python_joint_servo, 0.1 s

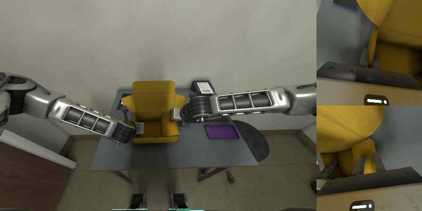R joints 81 41 -108 120 -133 59 -86, 414 -86 877, 39 23 -89, 3 -97 -23, 28. L joints 82 31 -126 119 -157 72 -64, 412 121 826, 60 2 -80, 3 -100 -1, 9. Torso joints 441. Base. Head 0 48. Camera 114 0 1313, 67 0 -74, 0 -100 0
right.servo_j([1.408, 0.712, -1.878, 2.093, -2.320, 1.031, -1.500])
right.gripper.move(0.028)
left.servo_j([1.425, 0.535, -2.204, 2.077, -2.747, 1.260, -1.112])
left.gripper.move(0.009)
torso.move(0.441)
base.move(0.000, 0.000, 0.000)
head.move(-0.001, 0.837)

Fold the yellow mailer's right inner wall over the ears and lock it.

right.servo_j([1.340, 0.551, -1.958, 2.054, -2.587, 1.278, -1.339])
left.servo_j([1.423, 0.534, -2.207, 2.069, -2.748, 1.241, -1.120])
left.gripper.move(0.000)
torso.move(0.439)
